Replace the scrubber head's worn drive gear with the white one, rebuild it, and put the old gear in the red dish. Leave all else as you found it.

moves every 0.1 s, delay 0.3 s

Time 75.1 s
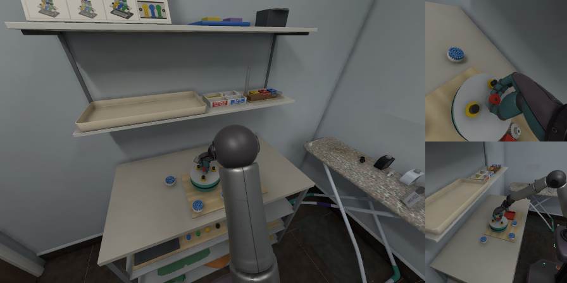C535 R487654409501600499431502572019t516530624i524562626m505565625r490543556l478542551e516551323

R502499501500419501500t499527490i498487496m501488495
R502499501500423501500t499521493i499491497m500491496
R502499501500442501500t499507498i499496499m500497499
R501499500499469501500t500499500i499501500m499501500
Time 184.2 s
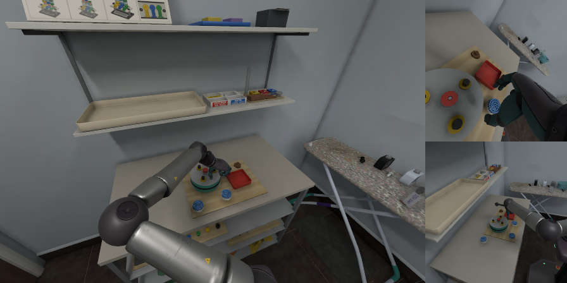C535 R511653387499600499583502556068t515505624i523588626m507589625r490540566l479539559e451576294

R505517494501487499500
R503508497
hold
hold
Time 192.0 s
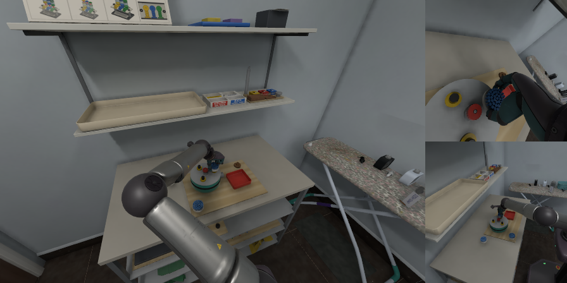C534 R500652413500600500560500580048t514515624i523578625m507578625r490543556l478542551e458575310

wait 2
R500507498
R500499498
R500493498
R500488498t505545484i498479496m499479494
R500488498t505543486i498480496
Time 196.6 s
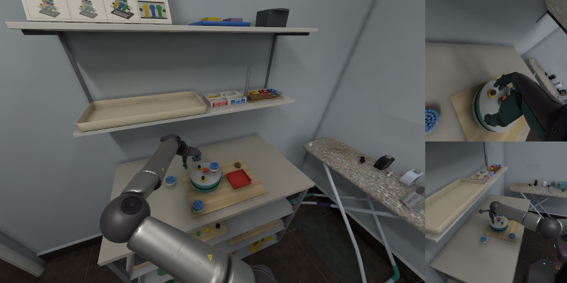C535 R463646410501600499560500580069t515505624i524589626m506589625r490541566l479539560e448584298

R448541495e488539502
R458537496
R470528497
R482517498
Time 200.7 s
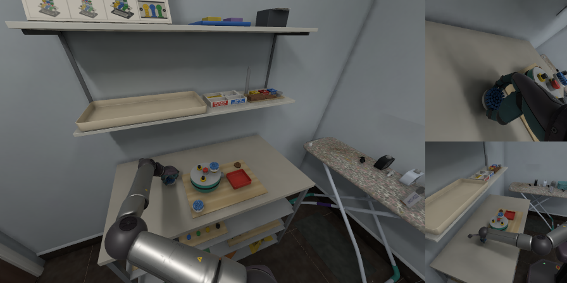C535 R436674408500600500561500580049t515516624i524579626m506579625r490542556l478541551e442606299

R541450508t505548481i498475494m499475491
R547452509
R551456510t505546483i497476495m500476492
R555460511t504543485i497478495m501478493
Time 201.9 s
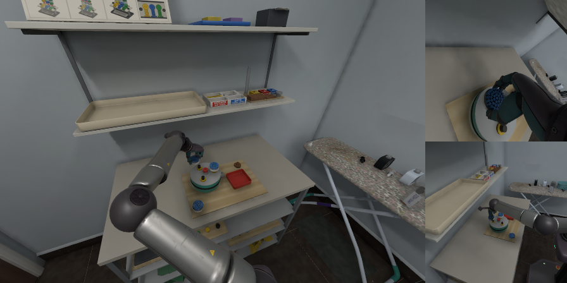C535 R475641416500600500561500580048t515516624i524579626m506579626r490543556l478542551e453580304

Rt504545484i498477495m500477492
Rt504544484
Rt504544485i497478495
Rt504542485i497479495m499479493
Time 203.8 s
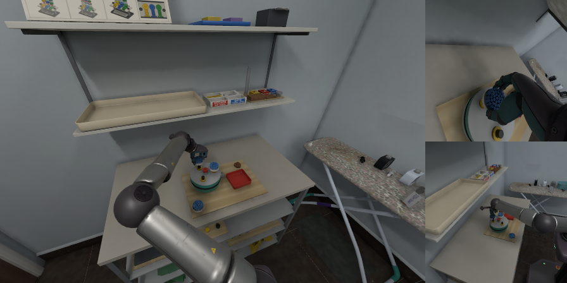C535 R478646417501600499560500580048t515516624i524579626m505579625r490543556l478542551e453582306

hold
hold
Rt503539488m501480494
hold
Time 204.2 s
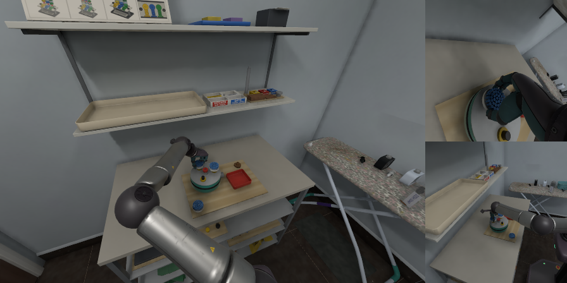C535 R478651417501600499561500580048t515516624i524579626m505579625r490543556l478542551e452584307

hold
R501506499
R501511499
R501515499t503538488i497481496m500481494
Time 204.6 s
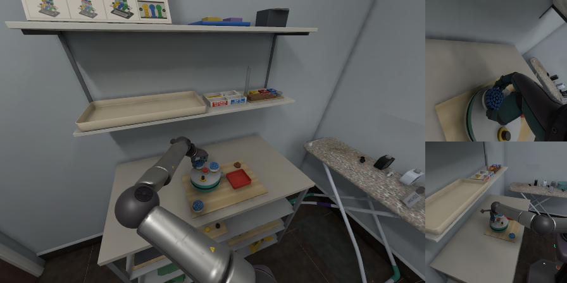C535 R478651417501600499561500580048t515516624i524579626m506579625r490543556l478542551e452584307

R501518499
hold
Rt505543486i498480496m499479494
Rt505548483i498477495m499477493
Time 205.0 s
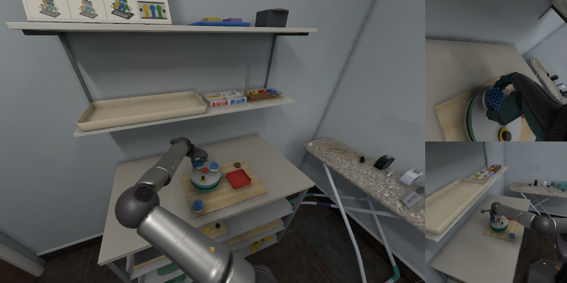C535 R478652418501600500561499580048t514515624i524578625m506578625r490543556l478542551e452585308

Rt506549482
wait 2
R501507498e497505500
R501499498t505547483i498478495m500478493e498502499
R501493499t505545484
R501488499t505543486i498480496m500479494
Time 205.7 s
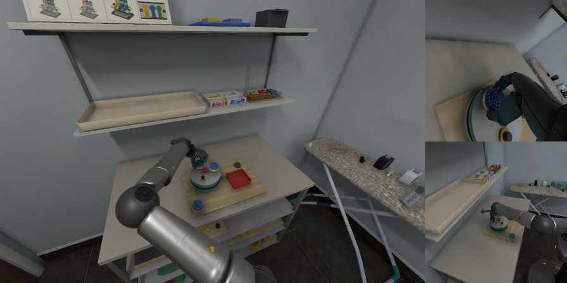C534 R478652418501600500561499580048t514515624i524578625m505578625r490543556l478542551e452585308

R501487499t504541487i498481496m500480494
Rt504539489i498482497m500481495
Rt504537489i498483497m500482495
Rt504536490
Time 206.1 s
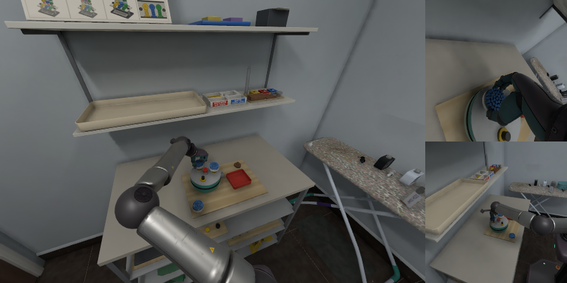C535 R478650417501600499561500580048t514515624i524578625m505578625r490543556l478542551e452584306

Rt503534491i498483497m500482495
Rt503533491i498484497m500483495
hold
Rt503533492
Rt503533491
Rt503535491i498483497m500482495
R501499499
R501504499t504536490i498482497
R501507499t502519497i499491499m500490498
R501507499t500500499i500500501m500499500
Rt500498500i500502500m500502500
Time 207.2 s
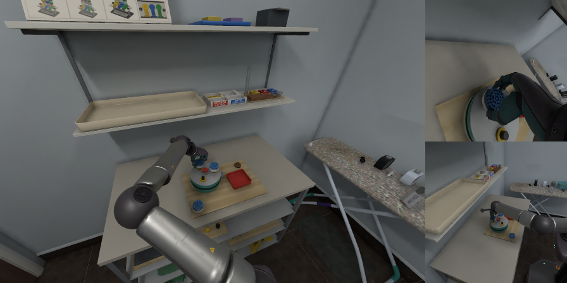C535 R478650416501600499561500580048t514515624i524578625m505579625r490543556l478542551e452584306

Rt500496500i500504500m500504500
Rt500489499i500510499m500510499r500499502l500499502
Rt500490500i499510500m501511500r501497503l500499504
Rt500494500i499504500m501505500r500498506l500499503
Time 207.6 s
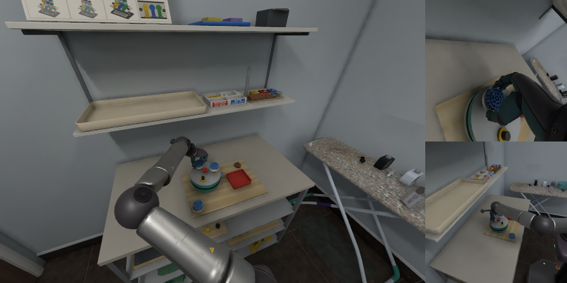C535 R478652417501600499561500580053t515513624i525581626m505581626r490543556l478542551e452585306

Rt500500501m501500500r500499504l501499505
Rm500498500
Rr500500502l501499504
Rr500500502l500500502
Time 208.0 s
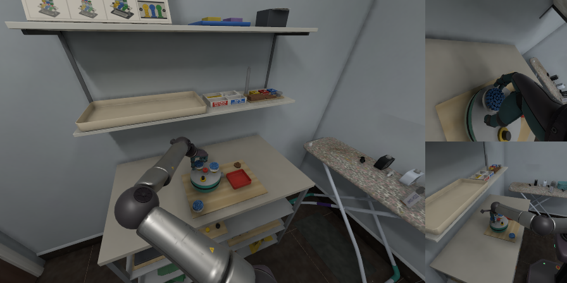C535 R478652417501600499561500580071t515503624i524589626m506590626r490540561l478540555e452585307

Rr500500502
Rr500500502l500500501
Rr500500502
R502498499
R502489499
R502477498
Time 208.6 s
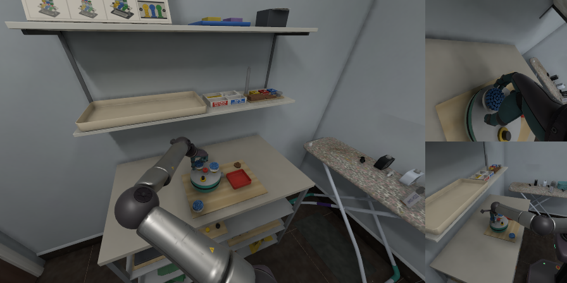C535 R478652417501600499561500580069t514505625i524588626m506589625r490540565l478539560e452585307

R501463495500501501500
R501456487500503500500
R502465471500507500500e495488474
R503482454500512500500
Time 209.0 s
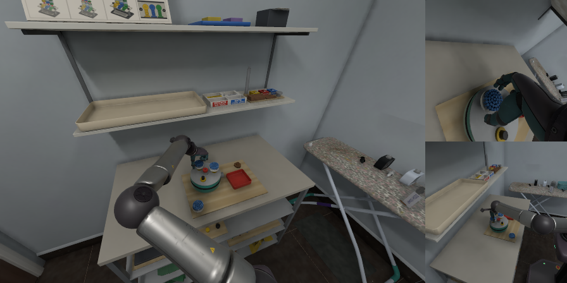C535 R478646416501600499561500579069t514505625i524588626m506589625r490540566l478539560e453582306

R504500439500515500500
R504511432500518500500
R505518429500519500500
R505523429500519500500e482517445
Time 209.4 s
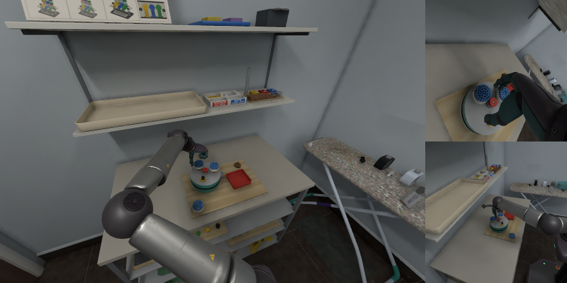C535 R478638404500600499569500573069t514505625i524588626m506589625r490540566l478539560e450578295

R505530431500519500500
R504537435500519500500
R504543445500518500500
R504545456500517500500
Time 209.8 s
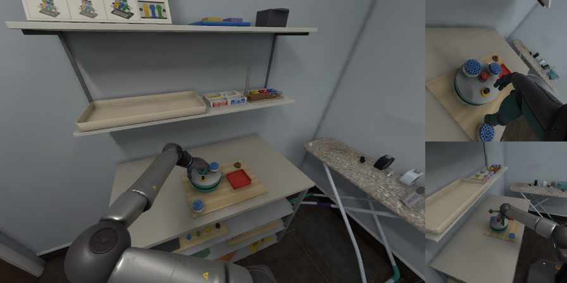C535 R479645382500600500582500557069t514505625i524588626m506589625r490540566l478539560e444582277

R503539472499513500500
R503530484499509500500
R502518493499505500500
hold
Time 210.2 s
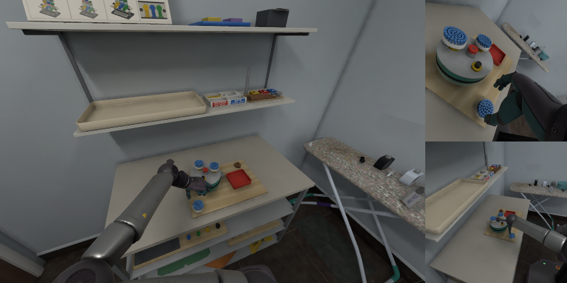C535 R480659367500600501591500540069t514505625i524588626m506589625r490540566l478539560e440591267

hold
hold
hold
hold
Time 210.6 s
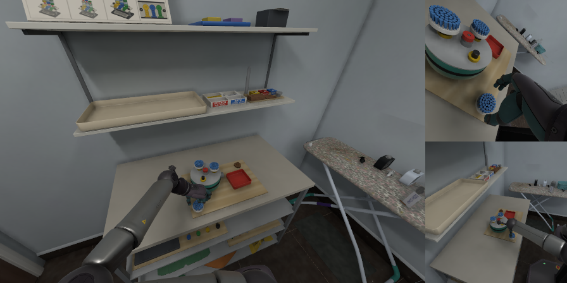C535 R480663365500600500593500536069t514505625i524588626m506589625r490540566l478539560e439593267

hold
R500509499e497509499
R500518498
R500526498
R501526499
R501521499
R501513500
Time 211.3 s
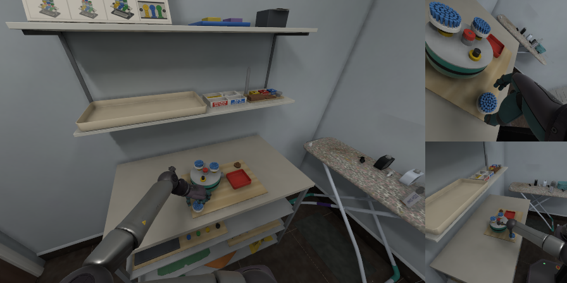C535 R480667365500600500593500536069t514505625i524588626m506589625r490540566l478539560e438596268

R501506499
hold
hold
Rt501503500i500495500m500494500
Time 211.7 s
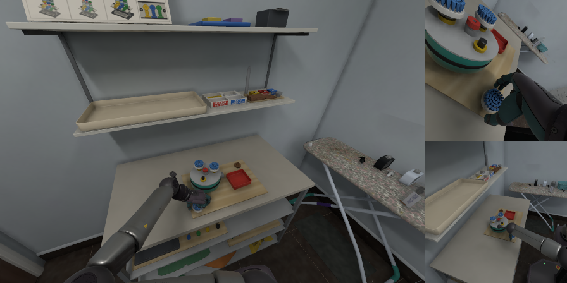C535 R480674365500600499593500536069t514505625i524588626m506589625r490540566l478539560e438599268

R501500500t501510500i500489500m500488500
Ri500490500m500488500
Rt500509500i500490500m500495500
Rt500498500i500499500
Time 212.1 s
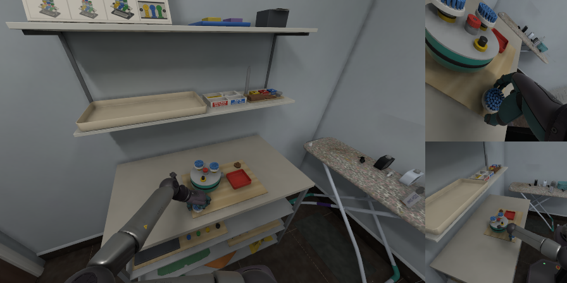C535 R480674365500600500593500536060t515508625i524583626m506583626r490540566l478539560e438599268

Rt501519497i499491498m500490497r500500499l501500499
Rt503541489i498481496m500480494r500500497l501500497
Rt505554478i498473492m499474490
Rt505552479r500500497l501500497
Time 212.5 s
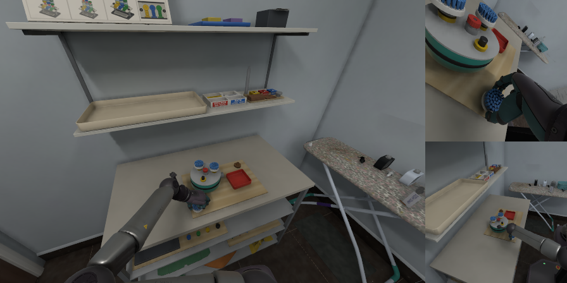C535 R480674365500600500593500536051t515512625i524578626m506577625r490540565l478539559e438599269

Rt506554477i497469491m499470489r500500497l501500498
Rt506552478m500471489l501500498
Rt505548482i496473493m500474491r500500497l500500498
Rt503541487i497477495m501478493l500500498
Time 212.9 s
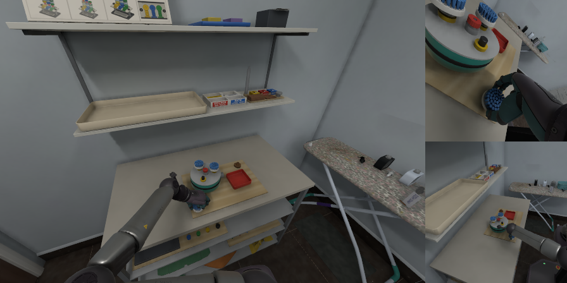C535 R480674365500600500593500536047t515515625i525577625m505577625r490540562l479539556e438599269

R501500499t502533491i498481496m501482495r500501497l500500498
Rt501525495i499485498m501486497r500501497l500501498
R501495499t500516498i499490499m500490498l500501498
R501486499t500512498i499492499m500492498r500501498l500501498
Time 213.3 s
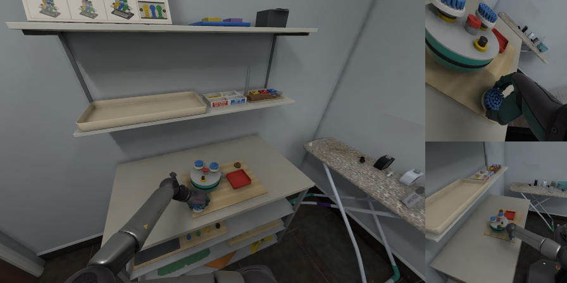C535 R480674365500600500593500536048t516514625i524577625m506577625r490540558l479539553e438599269

R502470501t501517498i499491499m500491498l500501499
R502453504t502528495i498487498m500487497r499502500
R504443513t504543488i497479495m499480493e507477506
R506442527t506555477i497471491m499473489
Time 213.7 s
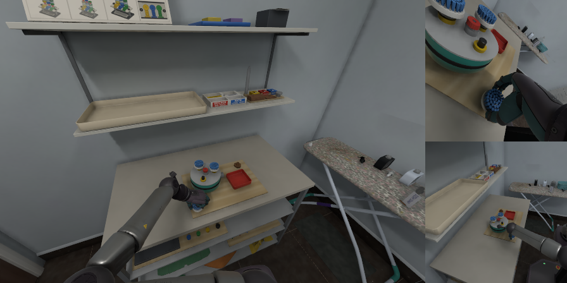C535 R480669365500600500593500536049t515512624i524577626m507576626r490541556l478541551e438597268

R509448542t506555477
R510456553m499472489
R511463557t505550481i496473492m499474490
R511470556t504543486i497476494m499477492r500501499l500501500
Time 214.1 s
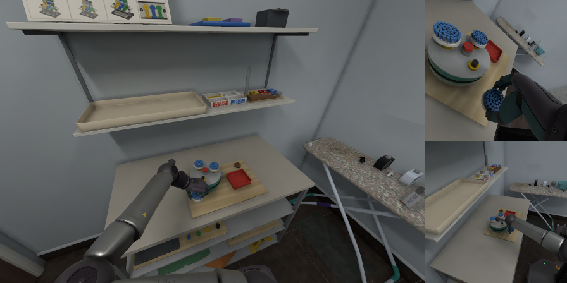C535 R481653372500600500593500536047t516514624i525576626m507576625r490542556l478541551e441590273

R510476548t503535490i498480495m499481494l500501499
R508483536t502527494i498485497m499486496e508502535
R506489522t501519497i498489498m500490497r500501499e505503522
Rt501514498i499492499m500492498e502503511
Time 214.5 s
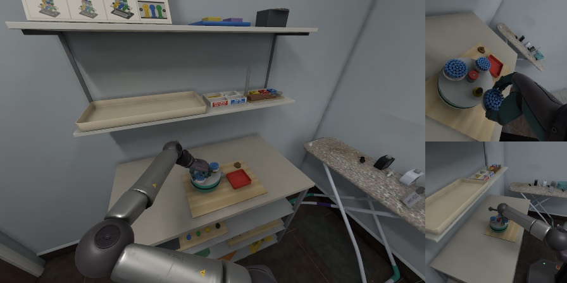C535 R484642390500600499593500536048t516513625i525576626m506576625r490543556l478542551e444586290

R502498504t501517498i499491499
R501499501t502526496i499488498m500488497r500499501l501499501
Rt503540490i498481496m500482495r500499502l501499502
Rt506555478i497472491m499474489
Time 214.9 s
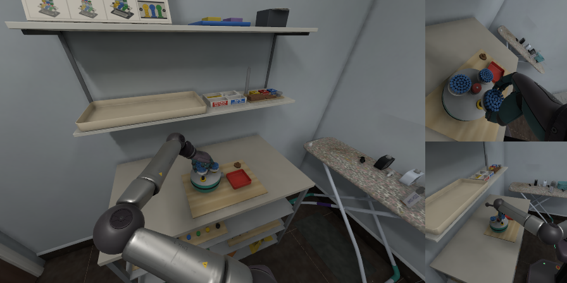C535 R485639395500600499593500536049t515511624i524576626m506576625r490544555l478542550e446587295

Rt506556477i497471491m499472489
Rt506554478m499473489r500500499l500500499
Rt505550481i497473492m499475490
Rt504544486i497477494m499478492l500501499
